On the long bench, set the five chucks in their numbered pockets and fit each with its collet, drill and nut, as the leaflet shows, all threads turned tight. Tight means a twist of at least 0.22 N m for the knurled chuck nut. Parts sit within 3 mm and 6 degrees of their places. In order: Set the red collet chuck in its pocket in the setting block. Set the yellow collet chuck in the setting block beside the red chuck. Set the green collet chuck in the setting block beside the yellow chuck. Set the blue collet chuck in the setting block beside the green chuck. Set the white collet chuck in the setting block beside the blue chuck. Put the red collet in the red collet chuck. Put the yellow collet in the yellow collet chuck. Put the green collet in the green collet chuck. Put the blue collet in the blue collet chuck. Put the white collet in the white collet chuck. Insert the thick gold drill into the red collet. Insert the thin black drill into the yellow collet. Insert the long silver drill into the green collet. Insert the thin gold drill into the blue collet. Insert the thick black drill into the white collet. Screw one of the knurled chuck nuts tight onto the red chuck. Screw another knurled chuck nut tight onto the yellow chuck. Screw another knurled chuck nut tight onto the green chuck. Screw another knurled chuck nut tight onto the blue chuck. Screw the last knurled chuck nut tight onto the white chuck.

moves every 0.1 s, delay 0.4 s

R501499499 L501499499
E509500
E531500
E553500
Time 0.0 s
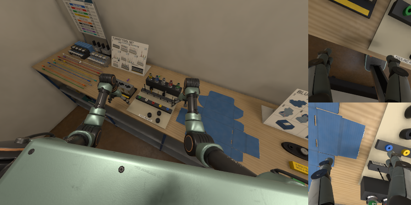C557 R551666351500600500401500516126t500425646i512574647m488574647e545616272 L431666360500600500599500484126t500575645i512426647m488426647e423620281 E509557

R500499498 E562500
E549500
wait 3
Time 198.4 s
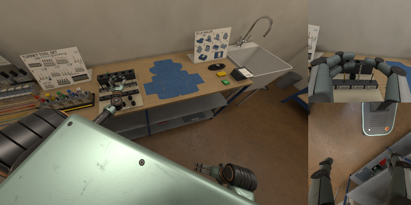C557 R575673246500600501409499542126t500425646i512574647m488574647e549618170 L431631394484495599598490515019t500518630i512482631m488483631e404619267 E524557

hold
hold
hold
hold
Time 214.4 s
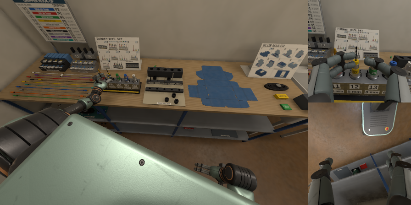C557 R576673246500600501409500542126t500425646i512574647m488574647e551618170 L407634400507501600600499493017t500518630i512484631m488484631e382595277 E524557

L501499499
hold
hold
hold
B501497496
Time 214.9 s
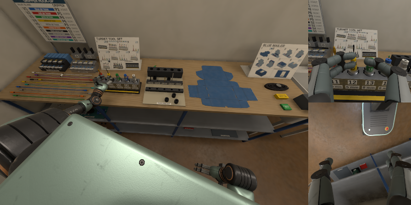C557 R576673246500600501409500542126t500425646i512574647m488574647e551618170 L409634397508501600600499492017t500518630i512484631m488484631e380593275 E524557

B505488484
B510475466
B514461450
B517452439
B518448434
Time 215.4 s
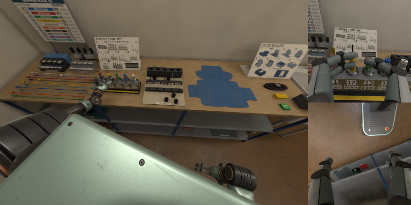C557 R576673246501600501409500542126t500425646i512574647m488574647e552618170 L409634397508501600600499492017t500518630i512484631m488484631e380593274 E524557

B518449433
B517452437
B514462449
B510473464
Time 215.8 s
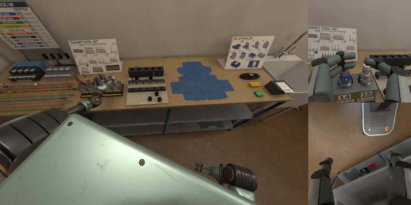C557 R576673245500600501409500542126t500425646i512574647m488574647e551618170 L410634397508501600600500492017t500518630i512483631m488484631e376593272 E524557

B505487481
hold
hold
hold
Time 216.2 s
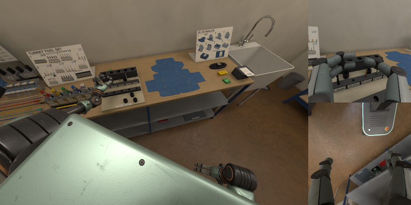C557 R574673245500600501409499542126t500425646i512574647m488574647e548618170 L408634397507501600600500493017t500518630i512483631m488484631e376593273 E524557

hold
hold
hold
hold
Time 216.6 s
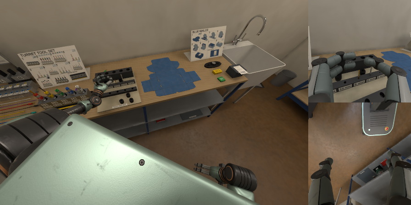C557 R576673246500600501409500542126t500425646i512574647m488574647e552618170 L409634397507501600600499493017t500518630i512483631m488484631e380593275 E524557

hold
L501503502500498500500
L506508507499496500500
L514516514499493500500
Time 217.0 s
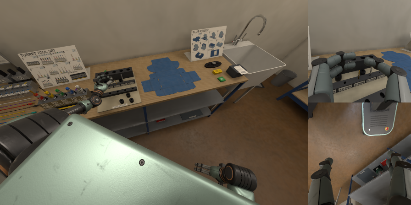C557 R575673246500600501409500542126t500425646i512574647m488574647e551618170 L409634397508501600600500492017t500518630i512483631m488484631e379593275 E524557

L521523520498490500500
L526528525497488500500
L528531527497487500500
L526530526497488500500
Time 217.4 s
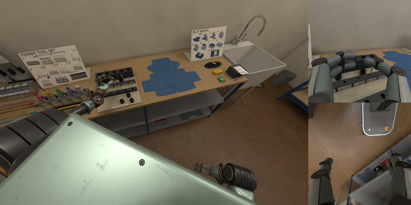C557 R576673246501600501409500542126t500425646i512574647m488574647e551618170 L411637399504502600600499496017t500518630i512483631m488484631e383597274 E524557

L523527523497489500500
L518523519497491500500
L515520516498492500500
L507517513499495500500
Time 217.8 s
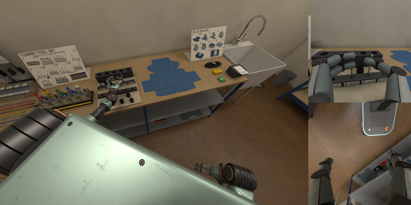C557 R575673246500600501409500542126t500425646i512574647m488574647e551618170 L420649410486505599599499514017t500518630i512483631m488484631e406617278 E524557

L503516512
L498514510499499500500
L498511508
L498507505
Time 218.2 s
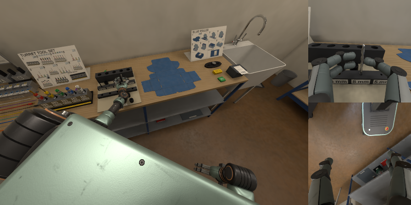C557 R575673246500600501409500542126t500425646i512574647m488574647e551618169 L427659418474508596597500526017t500518630i512483631m488484631e426623289 E524557

L499503502
hold
hold
L500499499
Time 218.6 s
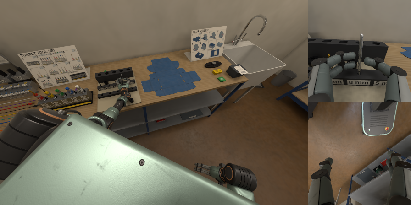C557 R575673245500600501409500542126t500425646i512574647m488574647e551618169 L427665422473509596596500527017t500518630i512483631m488484631e433621297 E524557

hold
hold
hold
hold
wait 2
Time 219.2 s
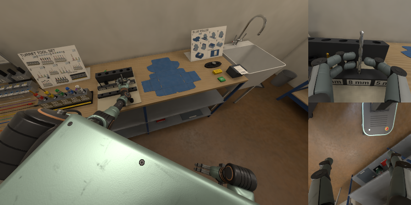C557 R575673245500600501409500542126t500425646i512574647m488574647e551618169 L427666423473509596596500527017t500518630i512483631m488484631e434620299 E524557

L499498499
hold
L499499499
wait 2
Lt500495500i500504500m500504500
Lt500494500i500505500m500505500
Li500505500m500505500
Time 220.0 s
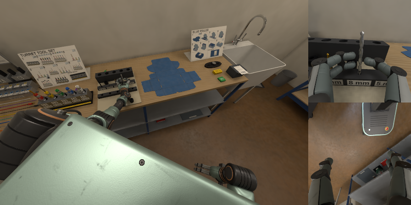C557 R575673246500600501409500542126t500425646i512574647m488574647e551618169 L426665423473509596596500527017t500518630i512483631m488484631e434620299 E524557

Lt500496500i500505500m500505500
Lt500497500i500505500m500505500
Lt500502500i500501500m500502500
Lt500500498i500501498m500501498
